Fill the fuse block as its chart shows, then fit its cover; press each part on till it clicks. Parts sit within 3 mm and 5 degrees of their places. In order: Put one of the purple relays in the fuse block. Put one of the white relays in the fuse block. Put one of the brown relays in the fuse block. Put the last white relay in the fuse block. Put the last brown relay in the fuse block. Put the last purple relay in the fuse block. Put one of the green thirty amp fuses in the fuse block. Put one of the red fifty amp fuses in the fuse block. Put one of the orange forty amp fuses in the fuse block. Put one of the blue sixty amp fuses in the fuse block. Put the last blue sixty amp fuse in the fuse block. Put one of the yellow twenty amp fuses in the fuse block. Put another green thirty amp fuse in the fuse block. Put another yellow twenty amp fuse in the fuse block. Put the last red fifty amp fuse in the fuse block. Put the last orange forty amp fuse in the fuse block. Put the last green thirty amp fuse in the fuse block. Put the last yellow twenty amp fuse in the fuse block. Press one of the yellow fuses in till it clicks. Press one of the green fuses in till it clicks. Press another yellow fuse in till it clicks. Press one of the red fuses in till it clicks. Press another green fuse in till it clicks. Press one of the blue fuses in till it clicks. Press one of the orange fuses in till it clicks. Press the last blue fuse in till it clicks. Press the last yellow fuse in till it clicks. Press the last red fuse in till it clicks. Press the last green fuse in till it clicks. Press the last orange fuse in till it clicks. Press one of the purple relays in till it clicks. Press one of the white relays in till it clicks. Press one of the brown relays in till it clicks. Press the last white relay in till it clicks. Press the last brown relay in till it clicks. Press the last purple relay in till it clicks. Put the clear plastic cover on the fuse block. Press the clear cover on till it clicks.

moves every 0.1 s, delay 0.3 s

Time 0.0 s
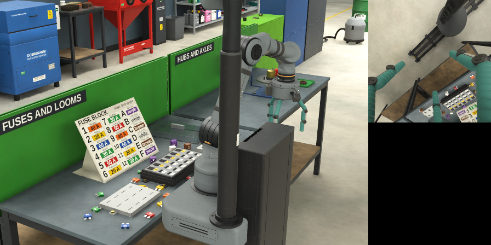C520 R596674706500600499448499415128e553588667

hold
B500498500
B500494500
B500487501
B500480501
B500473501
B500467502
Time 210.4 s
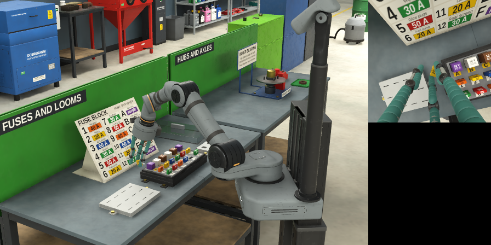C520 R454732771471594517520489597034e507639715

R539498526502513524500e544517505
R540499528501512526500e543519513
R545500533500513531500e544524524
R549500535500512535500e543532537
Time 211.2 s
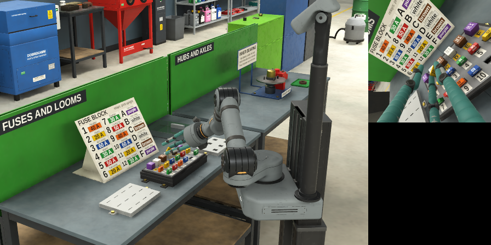C520 R488728794424548543557519580034e546649722

R529519519499501516500e523546534
R514519508e512526523
R504511503499501501500e505511511
hold
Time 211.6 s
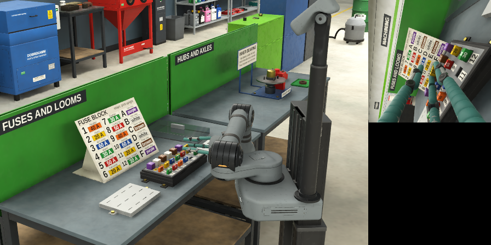C520 R509731809414511550548548573034e562674742

R500500499
R500501500500500500500
hold
hold
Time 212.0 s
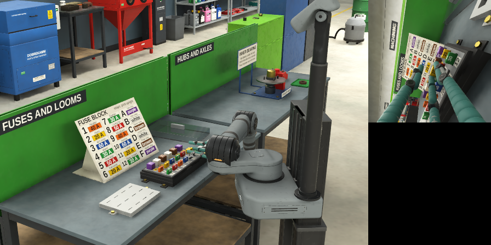C520 R513736811414505550546551573034e565680748

R501505500
R501511500501501500500
R500512500
R500510500
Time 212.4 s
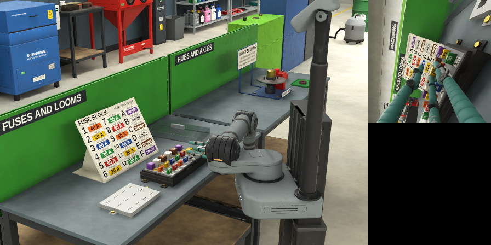C520 R513736811414505550546551573034e565681748

R501510499
R501509499
R501506500
hold
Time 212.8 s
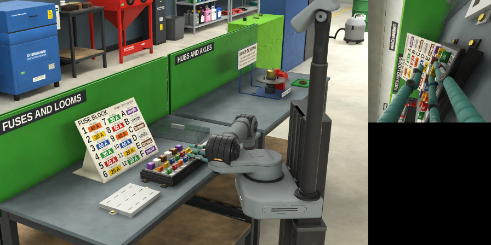C520 R513740811414505551546550573034e565685748

hold
R500502500500500499510
R500502500500499500506
hold
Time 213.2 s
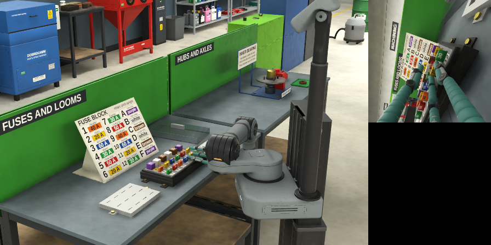C520 R513742811414504551546550573034e566687749

hold
R500499499
R500493499
R500487500
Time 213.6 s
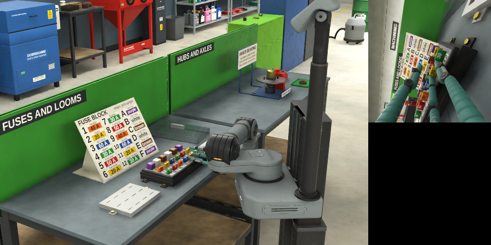C520 R513743811414504551545550574040e566688749

R500483500
R501483500501500497500
R499485500511498483500e497464500
R496488500521495469460e492450498
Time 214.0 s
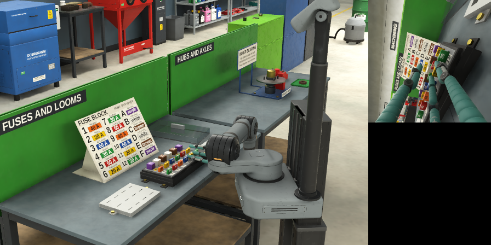C520 R513740811414504551545550574040e566685748

R494490501524492463500
R494490501524489463500
R495491502523486464500
R496493505522485465500
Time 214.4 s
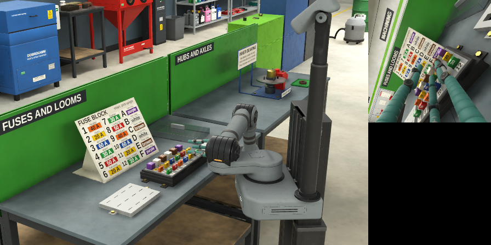C520 R512734811415517550553526581040e564670747

R496495507521482466500
R496496508519479466500
R497498510518477467500
R497500510517475468500
